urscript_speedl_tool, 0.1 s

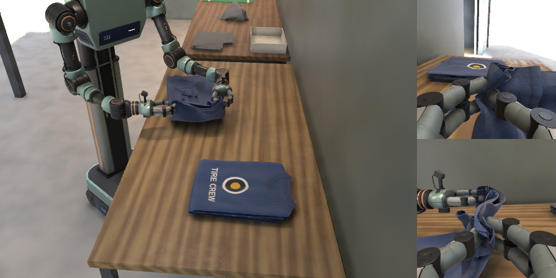R -147 793 1355, 100 -1 7, 7 4 -100, 0, tips 0 -9 144, 12 6 144, -12 7 145. L 65 793 1386, -2 4 -100, -100 0 2, 0, tips 0 6 143, 12 -7 145, -12 -6 145. Base. Camera 924, 0 58 82, 100 0 0

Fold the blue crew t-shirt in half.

speedl(in_tool([0.000, 0.000, 0.000, 0.00, 0.00, 0.00]), a=5) # right
rq_move(255) # right
set_thumb([0.000, 0.000, 0.000]) # right
set_index([0.000, 0.000, 0.000]) # right
set_middle([0.000, 0.000, 0.000]) # right
speedl(in_tool([-0.001, 0.002, 0.009, 0.00, 0.00, 0.00]), a=5) # left
rq_move(255) # left
set_thumb([0.000, 0.000, 0.000]) # left
set_index([0.000, 0.000, 0.000]) # left
set_middle([0.000, 0.000, 0.000]) # left
set_base([0.000, 0.000, 0.00])
